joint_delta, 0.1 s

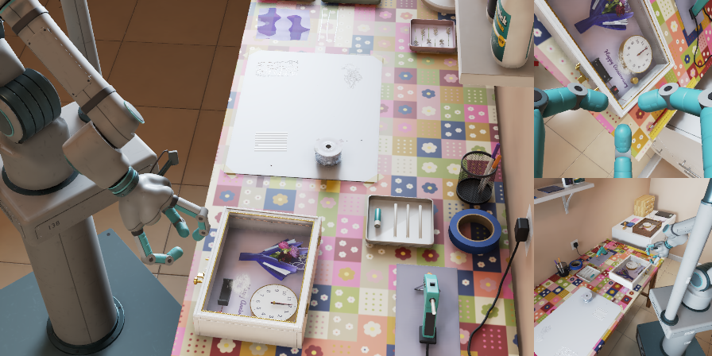R joints -13 -41 43 123 37 27 2, 419 116 181, 44 39 -81, 88 -38 29, 40, tips 0 -30 161, 26 15 161, -26 15 161. Camera 1428 -436 1520, -56 42 -71, 62 78 -3

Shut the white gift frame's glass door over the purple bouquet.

R492505483505476505530499i500500500m500499500
